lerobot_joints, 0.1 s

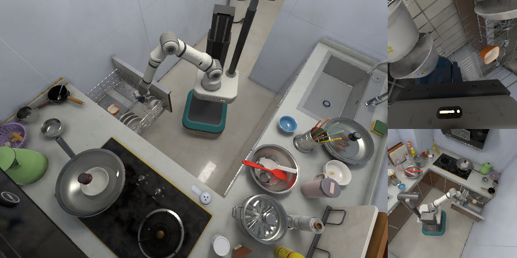R joints 67 42 110 -55 7 129, 268 -549 628, 6 -40 -92, 60 -72 35, 3. Torso joints 304. Base. Camera 979 -21 1857, -40 -4 -92, -17 98 3
{"j1.pos": 67.0, "j2.pos": 42.4, "j3.pos": 110.4, "j4.pos": -55.1, "j5.pos": 7.3, "j6.pos": 128.9, "grip.pos": 3, "t1.pos": 304.2, "forward.pos": 0.0, "left.pos": 0.0, "turn_left.pos": 0.0}

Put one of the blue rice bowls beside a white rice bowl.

{"j1.pos": 66.6, "j2.pos": 44.0, "j3.pos": 110.7, "j4.pos": -68.2, "j5.pos": 6.8, "j6.pos": 142.6, "grip.pos": 0, "t1.pos": 304.3, "forward.pos": 0.2, "left.pos": 0.0, "turn_left.pos": 0.0}
